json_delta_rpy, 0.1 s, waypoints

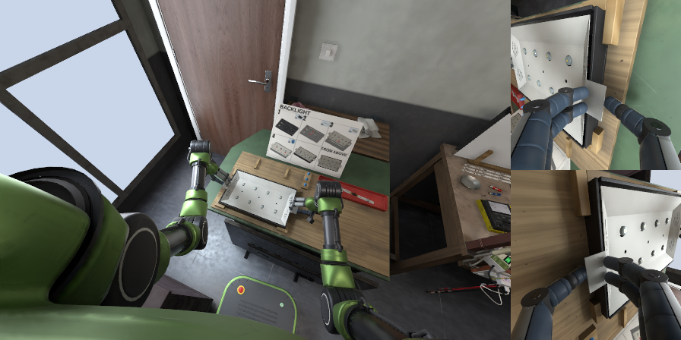R 502 -48 892, 5 60 -80, 7 79 61, 19, tips 0 -18 145, 12 18 147, -12 18 147. L 535 312 893, -5 -60 -80, 7 79 -61, 19, tips 0 19 145, 12 -17 146, -12 -18 146. Base. Camera 103 22 1710, 55 17 -82, 29 -96 0

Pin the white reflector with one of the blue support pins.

{"right": {"position": {"x": -0.9, "y": -13.7, "z": 17.7}, "rotation": {"roll": 0.0, "pitch": -0.2, "yaw": 0.5}, "thumb": {"thumb_x": 0.0, "thumb_y": -0.2, "thumb_z": 0.0}, "index": {"index_x": 0.0, "index_y": 0.1, "index_z": -0.1}, "middle": {"middle_x": 0.0, "middle_y": 0.2, "middle_z": -0.1}}, "left": {"position": {"x": 1.8, "y": 13.3, "z": 17.3}, "rotation": {"roll": 0.2, "pitch": -0.6, "yaw": 0.0}, "grip": 0.16, "thumb": {"thumb_x": 0.0, "thumb_y": -0.1, "thumb_z": 0.2}, "index": {"index_x": 0.0, "index_y": -0.1, "index_z": 0.0}, "middle": {"middle_x": 0.0, "middle_y": -0.1, "middle_z": 0.0}}, "base": {"forward": 0.5, "left": 0.0, "turn_left": 0.0}}
